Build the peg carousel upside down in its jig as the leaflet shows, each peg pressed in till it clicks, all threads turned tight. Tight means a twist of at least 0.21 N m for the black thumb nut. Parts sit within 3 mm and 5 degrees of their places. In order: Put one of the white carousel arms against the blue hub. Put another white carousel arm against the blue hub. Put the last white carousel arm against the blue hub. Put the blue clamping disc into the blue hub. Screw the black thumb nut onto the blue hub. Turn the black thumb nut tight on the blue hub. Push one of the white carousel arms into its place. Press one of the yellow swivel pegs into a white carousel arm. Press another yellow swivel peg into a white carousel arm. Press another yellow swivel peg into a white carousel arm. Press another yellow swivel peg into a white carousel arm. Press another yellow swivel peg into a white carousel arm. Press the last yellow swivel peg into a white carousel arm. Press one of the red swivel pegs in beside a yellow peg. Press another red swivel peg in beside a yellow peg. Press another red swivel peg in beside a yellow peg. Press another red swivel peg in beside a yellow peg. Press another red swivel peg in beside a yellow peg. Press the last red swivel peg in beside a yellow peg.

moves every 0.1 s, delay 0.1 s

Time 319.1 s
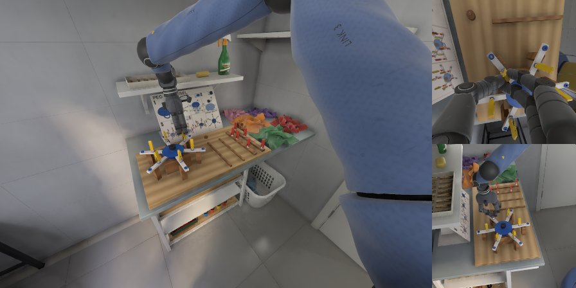C535 R456589405511599494538490408000t500491675i515513677m485502675e536472351 E490535

R499499499t500498500i500502500m500502500
Rt500497500i500503500m500503500
Rt500496500i500504500m500504500
Rm500504500
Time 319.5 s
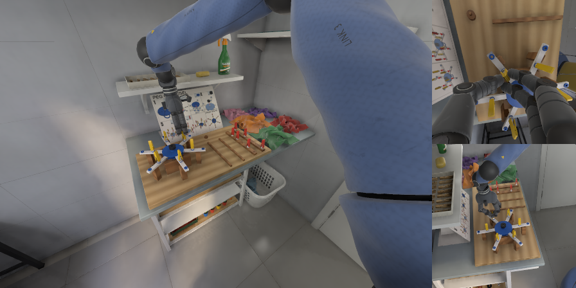C535 R456589405511599494538490408000t500488675i515517678m485504675e536472351 E490535

R499493498
R500486499t500497500i500499500m500506501
R504475502500501500500t500497501i500498500m500508502
R510467506500502500500t500497501m500508503
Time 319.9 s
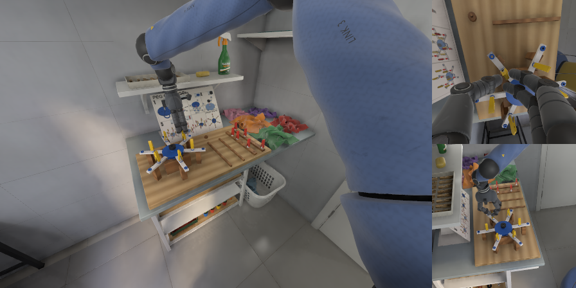C535 R456586405511599494538490408007t500485675i515519678m485510675e536470350 E490535

R524473518501505500500t500497501e510490493
R538488529501508500500m500503502e518498501
R547502537501509501500m500502501
R549509538501510501500
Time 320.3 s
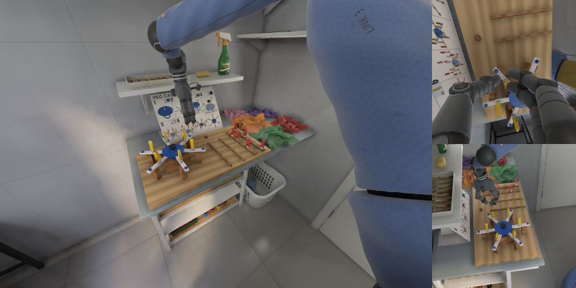C535 R468577415510599494530491405012t500482676i515517678m485516678e542466348 E490535

R551513538501510500500
R549513537501510500500
R549512536502510500500
R549512536502509500500e520516511
